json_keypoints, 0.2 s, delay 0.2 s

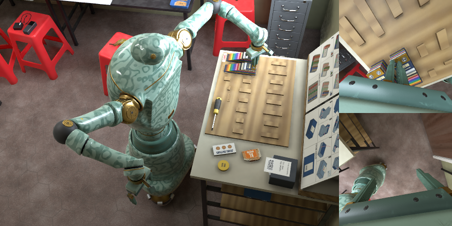R 317 -474 228, 0 0 -100, 0 -100 0, 110. L 397 510 77, -1 0 -100, -45 -89 0, 7. Base. Camera 871 -901 1701, -36 45 -82, 85 51 -9
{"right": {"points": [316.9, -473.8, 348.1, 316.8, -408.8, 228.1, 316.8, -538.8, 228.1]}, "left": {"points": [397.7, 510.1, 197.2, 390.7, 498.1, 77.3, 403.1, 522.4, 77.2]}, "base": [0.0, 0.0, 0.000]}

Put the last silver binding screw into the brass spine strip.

{"right": {"points": [317.1, -473.7, 348.1, 317.1, -408.7, 228.1, 317.0, -538.7, 228.1]}, "left": {"points": [398.1, 510.4, 196.8, 388.6, 493.2, 76.9, 406.2, 527.9, 76.8]}, "base": [0.0, -0.1, 0.000]}
